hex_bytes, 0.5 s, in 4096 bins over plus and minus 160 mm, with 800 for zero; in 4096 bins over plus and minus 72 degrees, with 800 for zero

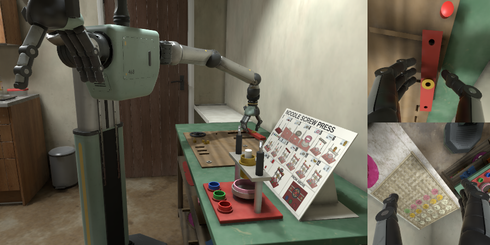R -227 29 515, 0 100 0, 49 0 87, 126, tips 0 -75 145, 23 74 147, 0 74 147, -23 74 147. L 414 417 1641, -1 100 1, 97 1 23, 52, tips 0 36 144, 23 -34 146, 0 -34 147, -23 -34 146. Base. Camera 469, 0 22 98, 100 1 0

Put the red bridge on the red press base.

8008008008008008000008008008008008008008008008008008008007FF7FE892800800800CC480076A8018008A78018008A78018008A1801800800800
